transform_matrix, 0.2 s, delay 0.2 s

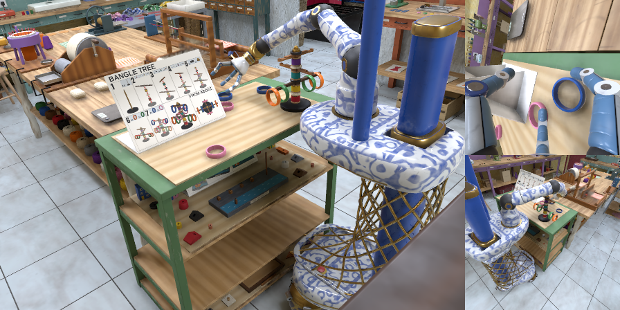R 723 65 938, 36 74 -56, -26 -50 -83, 100, tips 0 -58 147, 51 29 147, -50 29 147. Base. Camera -625 1105 1560, 67 -53 -51, -65 -75 -7
matrix: 0.895 -0.258 0.364 0.723 -0.446 -0.500 0.743 0.065 -0.010 -0.827 -0.562 0.938; gripper: 0.100; thumb: 0.000 -0.058 0.147; index: 0.051 0.029 0.147; middle: -0.050 0.029 0.147
base: 0.000 0.000 0.000

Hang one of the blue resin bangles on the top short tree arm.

matrix: 0.896 -0.315 0.315 0.723 -0.445 -0.624 0.642 0.071 -0.006 -0.715 -0.699 0.905; thumb: 0.000 -0.058 0.146; index: 0.051 0.030 0.147
